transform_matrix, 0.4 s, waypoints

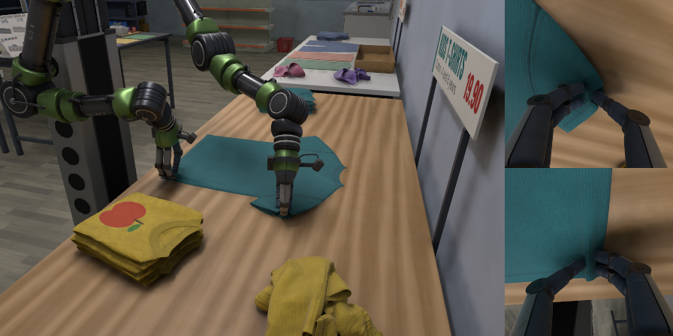R 241 -145 17, 0 0 -100, -1 -100 0, 14, tips 0 -16 145, 12 15 146, -12 16 146. L 583 -240 18, 0 0 -100, 20 -98 0, 12, tips 0 14 145, 12 -15 146, -12 -15 146. Base. Camera 716 -988 504, -24 86 -45, 96 28 0
right matrix: 1.000 -0.006 0.004 0.241 -0.006 -1.000 0.002 -0.145 0.004 -0.002 -1.000 0.017; gripper: 0.014; thumb: 0.000 -0.016 0.145; index: 0.012 0.015 0.146; middle: -0.012 0.016 0.146
left matrix: 0.981 0.195 0.003 0.583 0.195 -0.981 -0.004 -0.240 0.002 0.005 -1.000 0.018; gripper: 0.012; thumb: 0.000 0.014 0.145; index: 0.012 -0.015 0.146; middle: -0.012 -0.015 0.146
base: 0.000 0.000 0.000

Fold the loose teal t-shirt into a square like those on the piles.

right matrix: 1.000 -0.007 0.001 0.241 -0.007 -1.000 0.001 -0.139 0.001 -0.001 -1.000 0.013; gripper: 0.001; thumb: 0.000 -0.008 0.145; index: 0.012 0.008 0.147; middle: -0.012 0.009 0.146
left matrix: 0.981 0.195 -0.002 0.580 0.195 -0.981 -0.001 -0.233 -0.002 0.001 -1.000 0.013; gripper: 0.000; thumb: 0.000 0.007 0.145; index: 0.012 -0.010 0.146; middle: -0.012 -0.010 0.146
